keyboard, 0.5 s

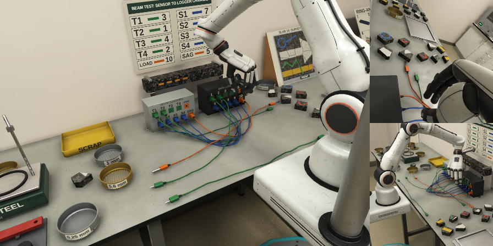R 207 420 1007, 0 100 4, 97 1 -26, 19, tips 21 46 177, 34 87 178, 9 87 178, -14 57 94, -30 56 84. Base. Camera 539, -4 49 87, 100 9 0

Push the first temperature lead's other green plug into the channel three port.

> d39 f13 s3 e20
